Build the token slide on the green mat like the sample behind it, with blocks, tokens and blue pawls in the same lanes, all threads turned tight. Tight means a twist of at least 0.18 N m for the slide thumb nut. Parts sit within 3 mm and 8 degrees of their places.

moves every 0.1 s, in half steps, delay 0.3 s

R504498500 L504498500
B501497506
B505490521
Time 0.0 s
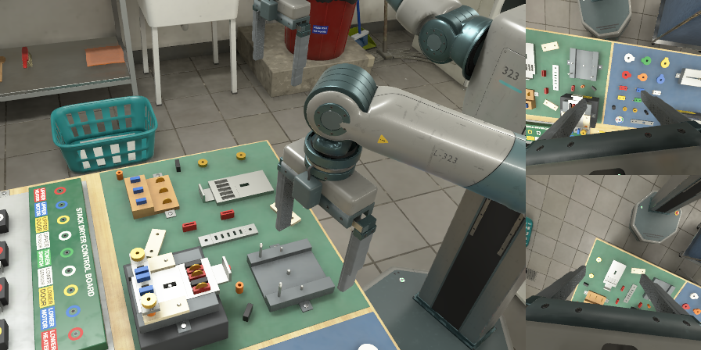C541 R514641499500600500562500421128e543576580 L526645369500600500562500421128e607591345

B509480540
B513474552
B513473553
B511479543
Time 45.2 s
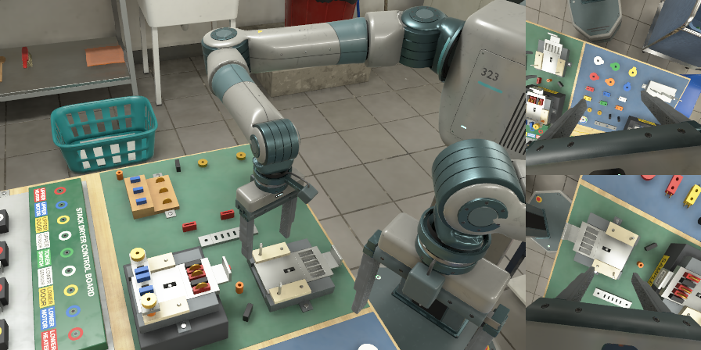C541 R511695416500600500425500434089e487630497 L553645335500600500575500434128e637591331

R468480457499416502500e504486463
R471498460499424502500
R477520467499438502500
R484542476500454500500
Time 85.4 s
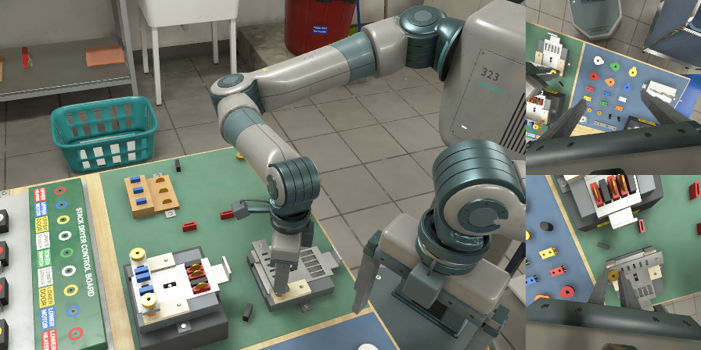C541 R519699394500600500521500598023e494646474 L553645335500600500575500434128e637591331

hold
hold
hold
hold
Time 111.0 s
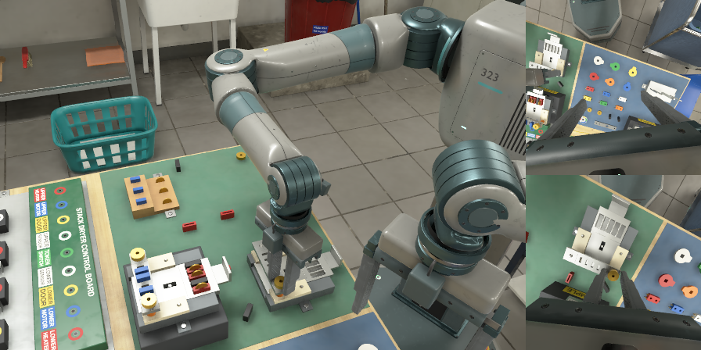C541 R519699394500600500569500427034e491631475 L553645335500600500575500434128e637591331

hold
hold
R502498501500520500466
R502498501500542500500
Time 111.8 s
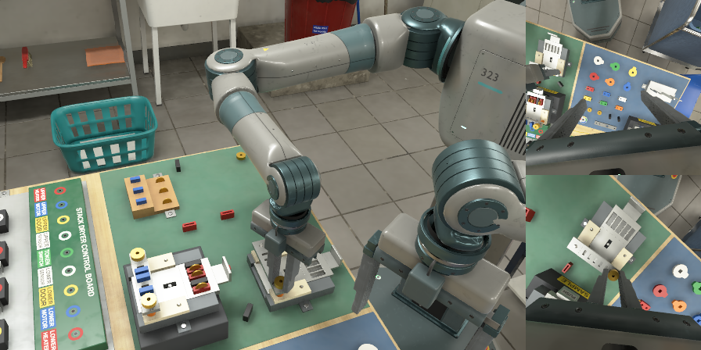C541 R519699394500600500575500434025e491631475 L553645335500600500575500434128e637591331

R504498501500646500500
R504498501500646500500
R504498501500646500500
R504498501500640500500
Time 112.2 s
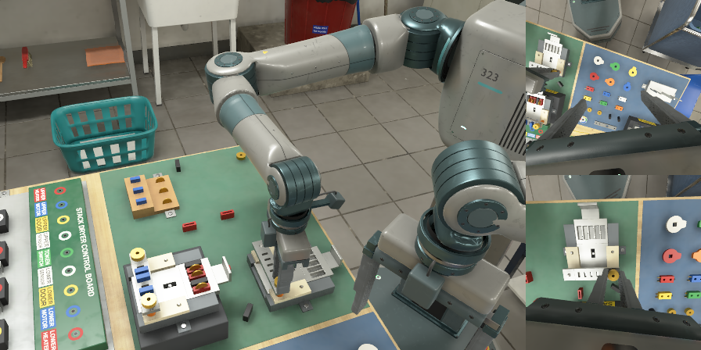C541 R519699394500600500510500400025e491633475 L553645335500600500575500434128e637591331

R504498501500614500500
R504498501500584500500
R504498501500560500500
R504498501500552500500
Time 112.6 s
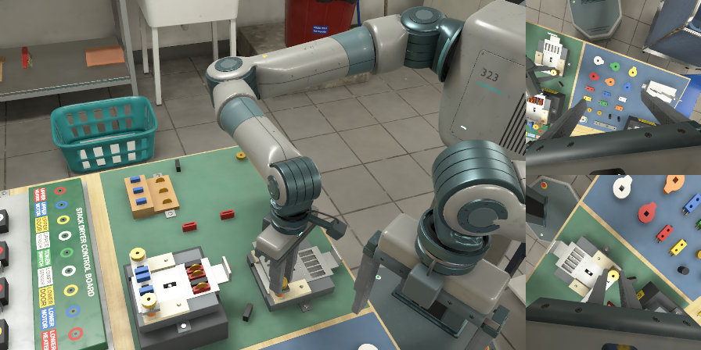C541 R519699394500600500434500425025e491636475 L553645335500600500575500434128e637591331

R504498501500548500500e501500496
R504498501500554500500
R503498503500578500500
R503496503500604500500
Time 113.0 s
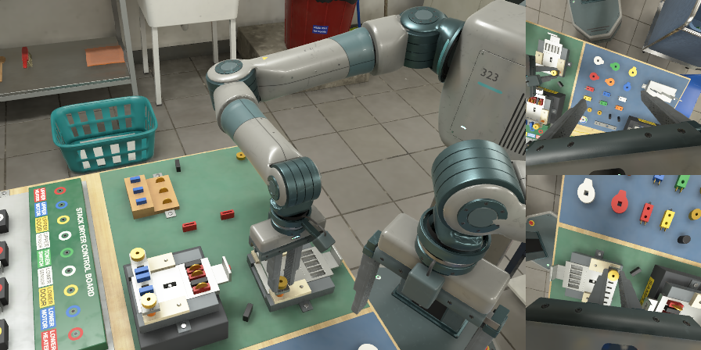C541 R519699394500600500412500452025e492637475 L553645335500600500575500434128e637591331

R503496503500608500500
R504496501500596500500
R504496501500582500500
R504496501500572500500
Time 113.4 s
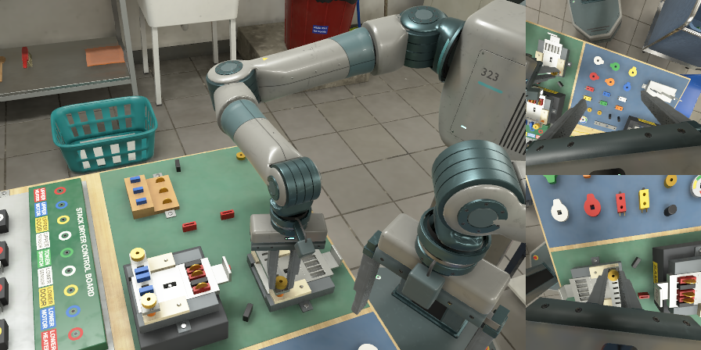C541 R519699394500600500400500500025e492638475 L553645335500600500575500434128e637591331

R504496501500558500500
R504496501500542500500
R504496501500530500500
R504496501500526500500
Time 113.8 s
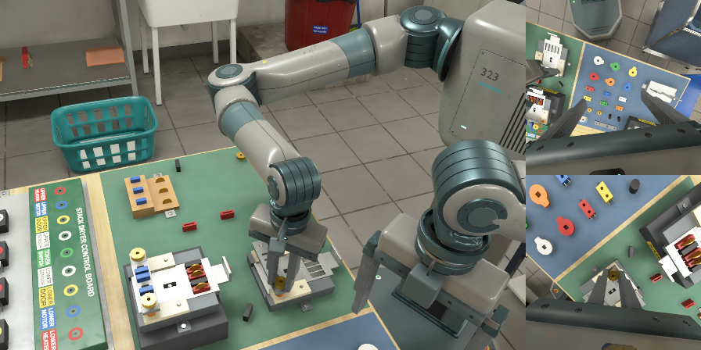C541 R519699394500600500411500546025e492640474 L553645335500600500575500434128e637591331

R504496501500524500500
R504496501500526500500
R504496501500538500500
R504496501500554500500
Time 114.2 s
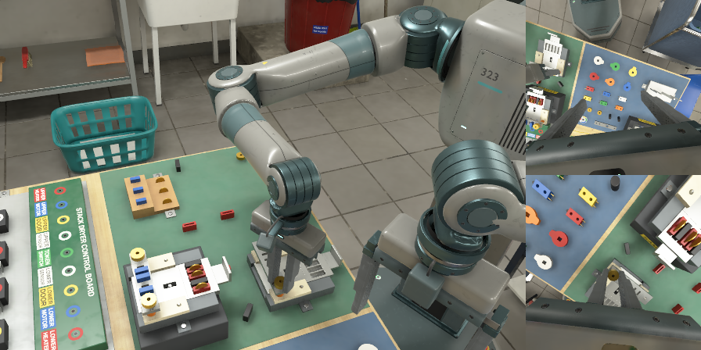C541 R519699394500600500422500562025e493641474 L553645335500600500575500434128e637591331

R504496501500566500500
R504496501500570500500
R504496501500572500500
R504496501500570500500
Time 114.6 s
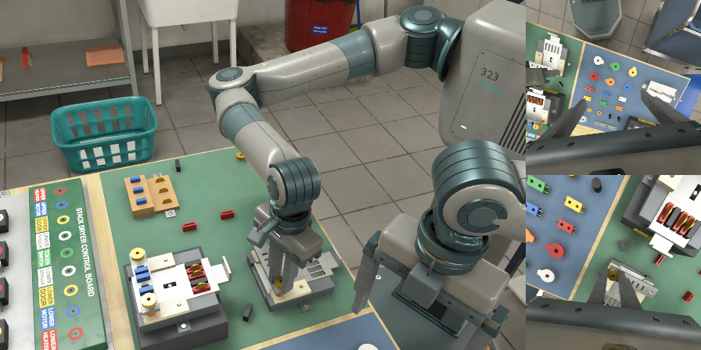C541 R519699394500600500439500579025e493642474 L553645335500600500575500434128e637591331

R502496501500556500500
R502496501500542500500
R502496501500530500500
R502496501500526500500
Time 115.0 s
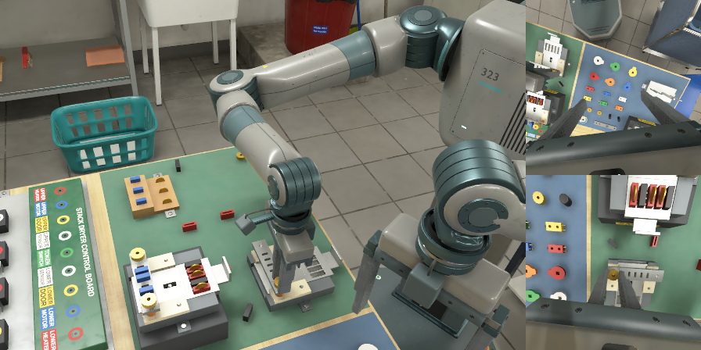C541 R519699394500600500475500597023e493643474 L553645335500600500575500434128e637591331

R502498501500494500500
hold
hold
hold
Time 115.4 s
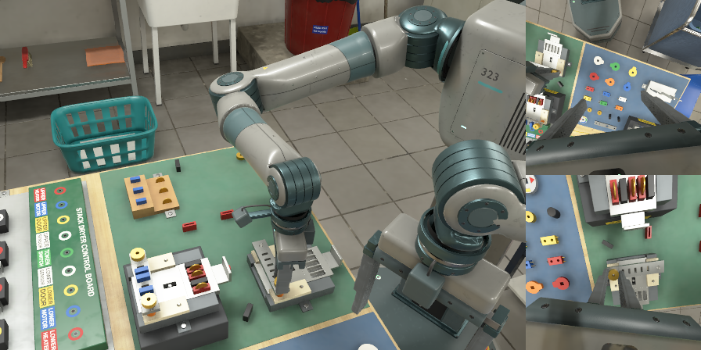C541 R519699394500600500493500600023e493644474 L553645335500600500575500434128e637591331

hold
R502498501500516500500
R502498501500530500500
R502498501500532500500
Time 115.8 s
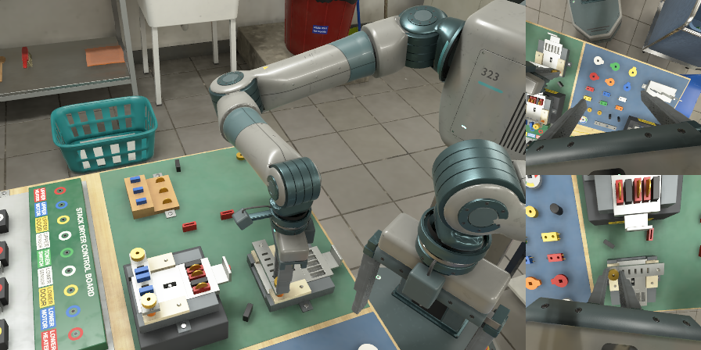C541 R519699394500600500486500599023e493644474 L553645335500600500575500434128e637591331

hold
hold
hold
hold
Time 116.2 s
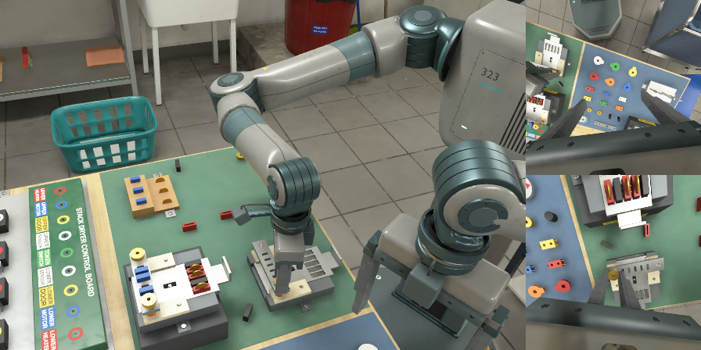C541 R519699394500600500499500600023e494645474 L553645335500600500575500434128e637591331

R502498501499502502517
hold
hold
hold
R503484503500500500500
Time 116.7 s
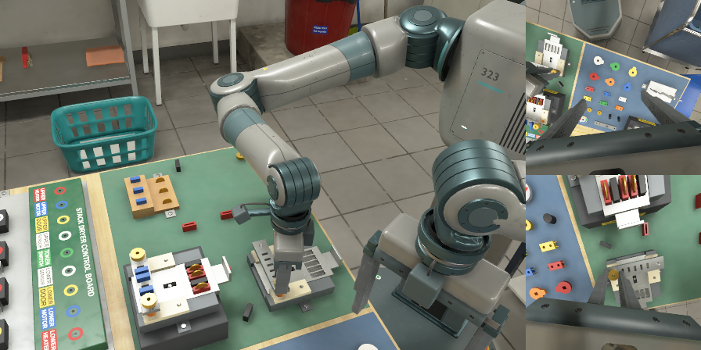C541 R519699394500600500500500600023e494645474 L553645335500600500575500434128e637591331

R503458503e491460494
R497438525500486500500e482438512
R490436563500464500500
R481456607500440500500
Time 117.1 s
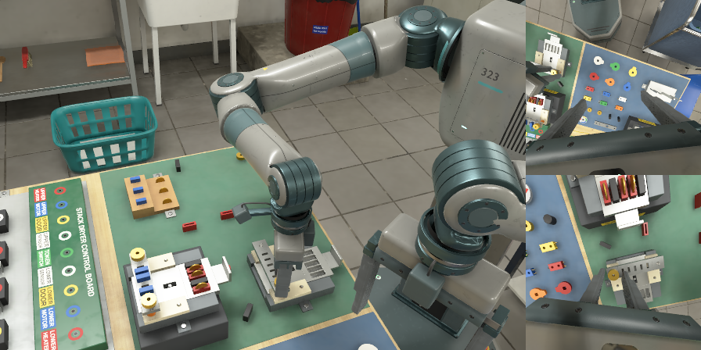C541 R519699394500600500501500600040e494645474 L553645335500600500575500434128e637591331

R476484637501422498500
R473506650501412498500
R473520655503410499500
R473522655502408501500
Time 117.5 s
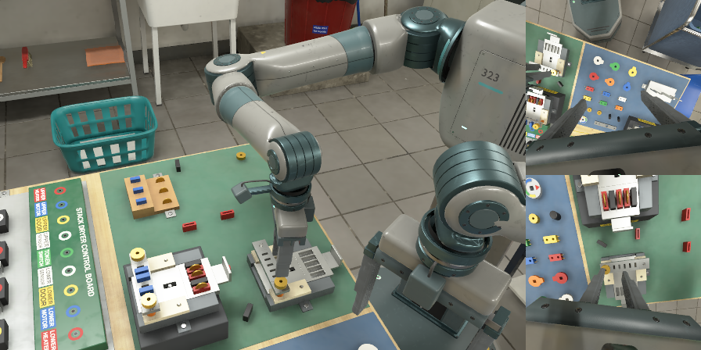C541 R517690402499600500485500599040e490636482 L553645334500600500575500434128e637591331

R473522655502408501500
R471522654500408500500
R473522655501408498500
R473522655501410498500
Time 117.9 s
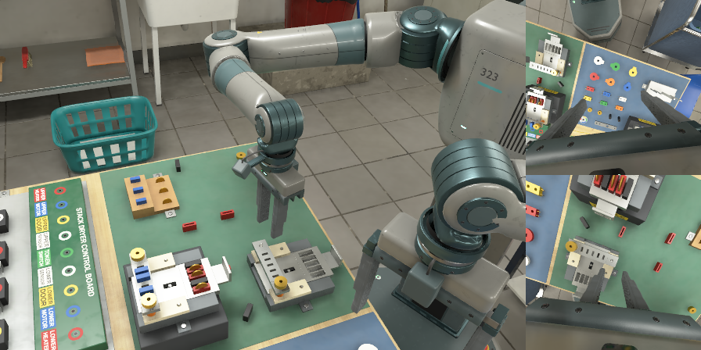C541 R513691424500600500444500583040e487635508 L553645335500600500575500433128e637591331

R473522655502408501500
R473522655502408501500
R473522655502408501500
R471520654502408501500
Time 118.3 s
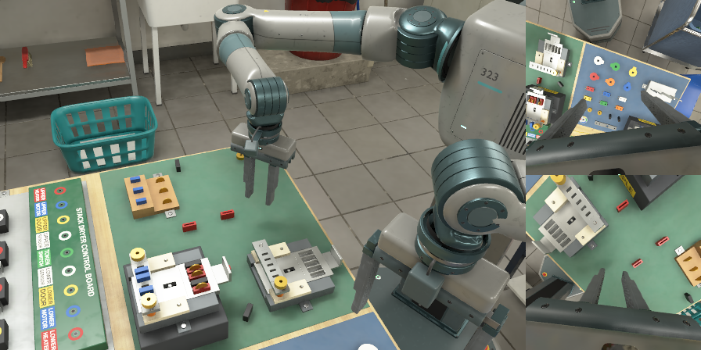C541 R507696453500600499407500537040e492631537 L553645335500600500575500434128e637591331

R472520652502410501500
R475520645500414500500
R477522633500420500500
R480522610500432500500
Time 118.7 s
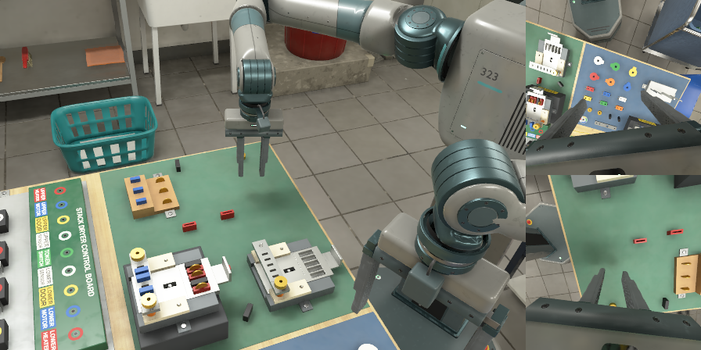C541 R502700479500600500401500485040e504623564 L553645335500600500575500434128e637591331

R486524585502448501500
R491520556502466501500
R496516533502480501500
R499510514
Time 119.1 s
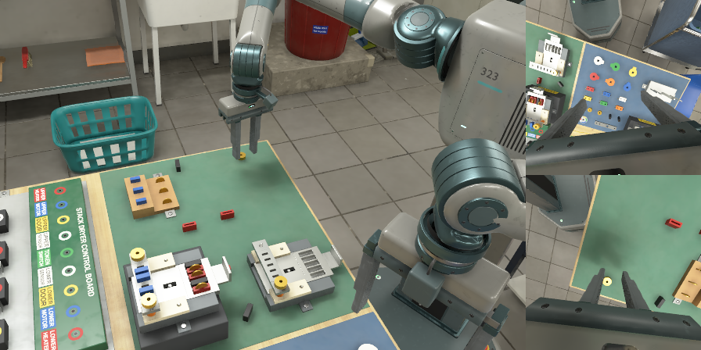C541 R497704501500600499419500442040e518612581 L553645335500600500575500434128e637591331

hold
hold
hold
hold
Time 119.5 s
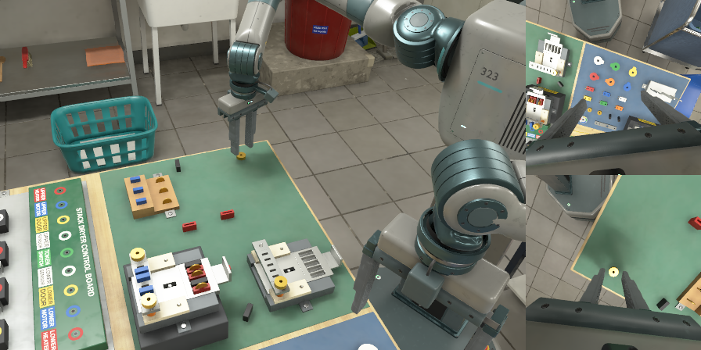C541 R496707509500600500429500430040e522609584 L553645335500600500575500434128e637591331

hold
R501512498
R501528498
R501538498
R500536500
R502522501
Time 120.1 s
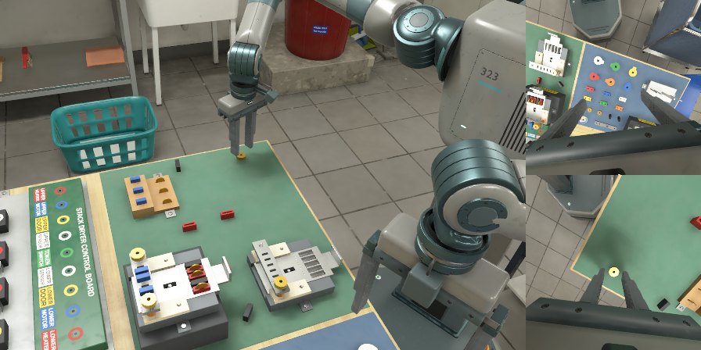C541 R495708509500600500429500430040e521609584 L553645335500600500575500434128e637591331

hold
hold
R503498499
hold
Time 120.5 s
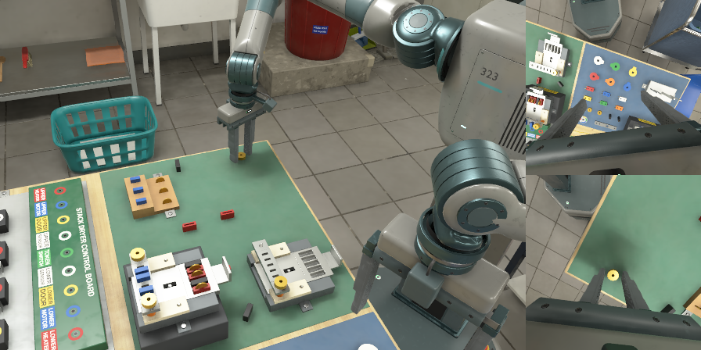C541 R495714509500600500429500430040e519610582 L553645335500600500575500434128e637591331

hold
R502498501
R502498501499500502460
hold
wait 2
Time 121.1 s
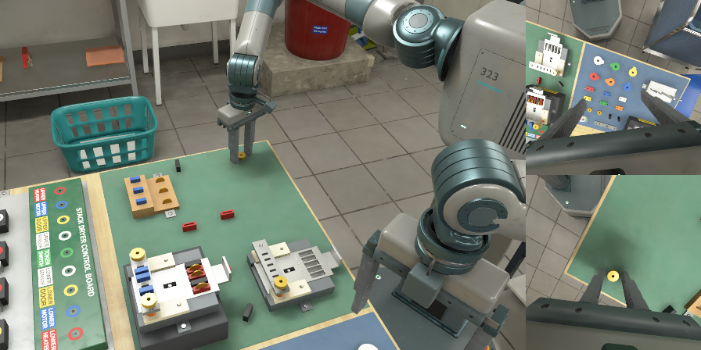C541 R495715509500600500429500430040e519611582 L553645335500600500575500434128e637591331

hold
hold
hold
hold
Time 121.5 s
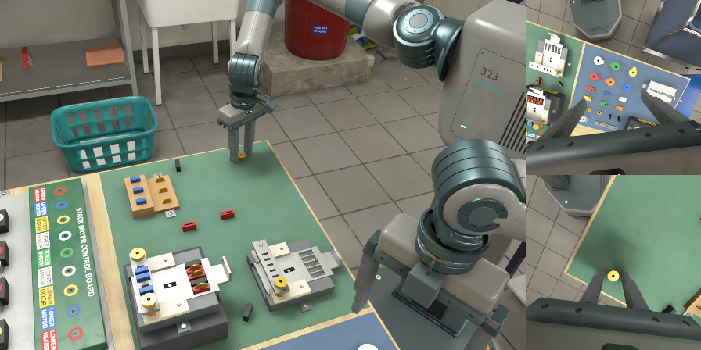C541 R495715509499600500429500430036e519610582 L553645335500600500575500434128e637591331

R503494499
R503472497500498500500
R504446489500492500500
R510430454500472500500
R517432414500450500500
R521446377500428500500
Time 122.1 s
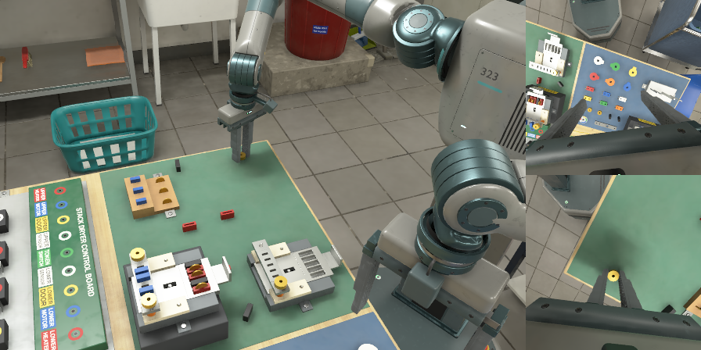C541 R495714509499600500429500430025e520610582 L553645335500600500575500434128e637591331

R524462357503418499500
R526474349502412501500
R526478347500410500500e407570364
R526478347500410500500e416562355
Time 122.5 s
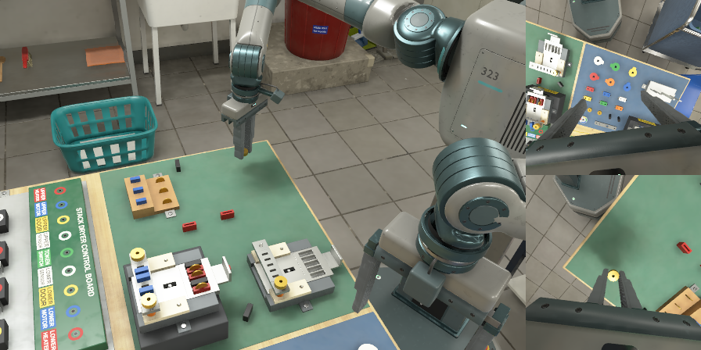C541 R497703497499600500447499415025e515614578 L553645335500600500575500434128e637591331

R526476347500410500500e424552345
R526476347500410500500e434550340
R526478347500410500500e445538336
R526478347500412500500e455530336
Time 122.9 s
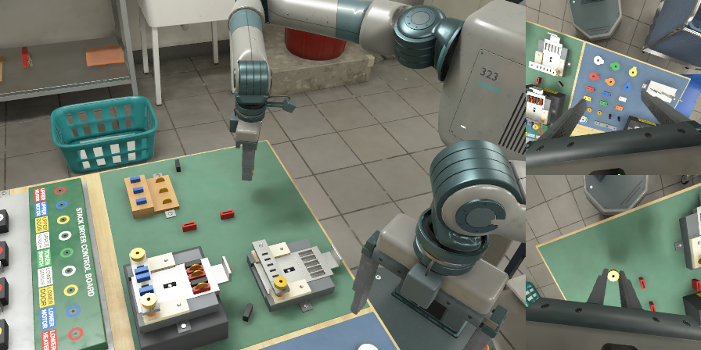C541 R501700472500600500496500400025e500626557 L553645335500600500575500433128e637591331

R527478351499414502500
R525480361497418501500
R523486376497426501500
R519496402498442499500
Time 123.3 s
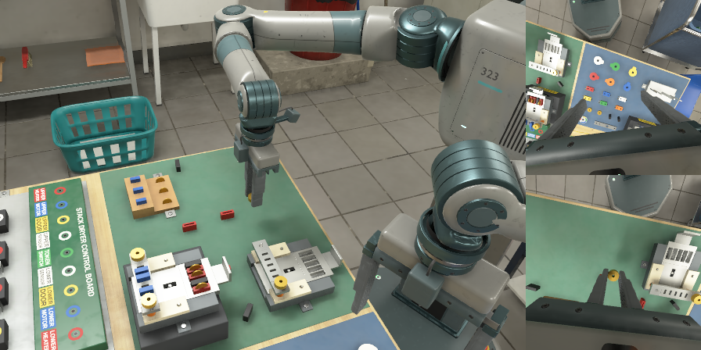C541 R505696447500600501546501411025e490633530 L553645335500600500575500434128e637591331

R514504428499458502500
R509510456499474502500
R505512476499486502500
R504508491
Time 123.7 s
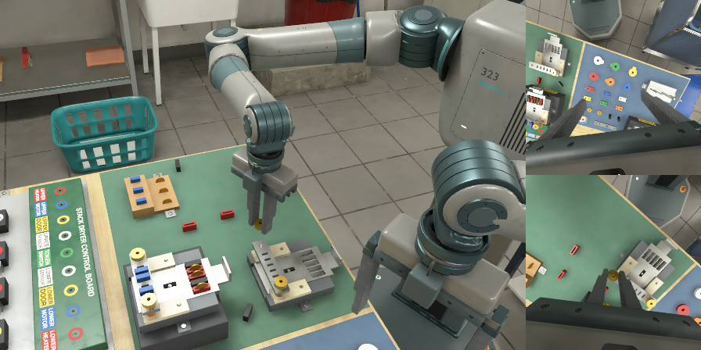C541 R508694425500600500580500440025e487635507 L553645335500600500575500434128e637591331

R503504499
hold
hold
hold
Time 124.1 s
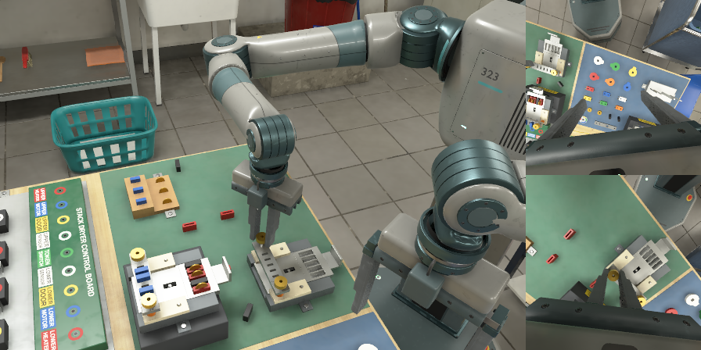C541 R509696419499600500586501450025e487636501 L553645335500600500575500434128e637591331

R502500501
R502504501
R502506501
R502508501
R503506499
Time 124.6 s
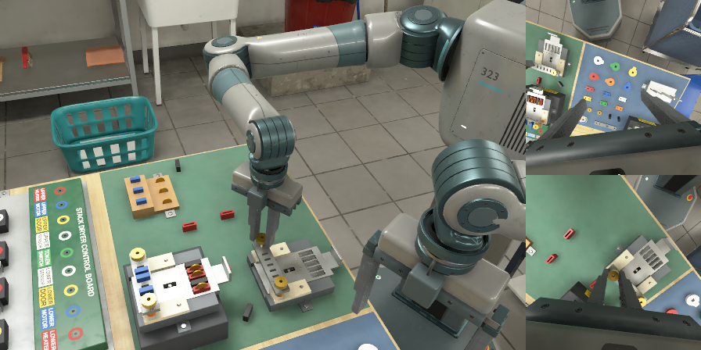C541 R509697419499600500586501450025e487637501 L553645335500600500575500434128e637591331

R503506499
R503504499
hold
hold
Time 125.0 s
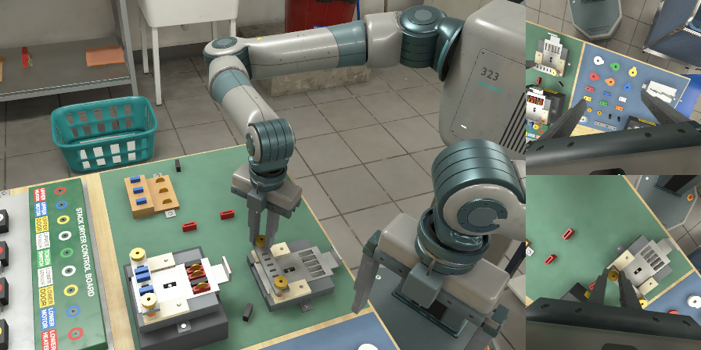C541 R509698419499600500586501450025e488637501 L553645335500600500575500434128e637591331

R502500501500542500500
R502500501498586499500
R502500501498622499500
R502500501498634499500
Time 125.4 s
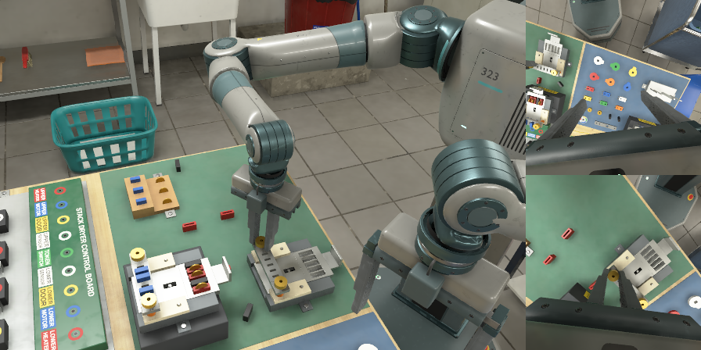C541 R509699419499600500586501449025e488638501 L553645335500600500575500434128e637591331

R502500501500636500500
R502498501500638500500
R502498501500638500500
R502498501500638500500
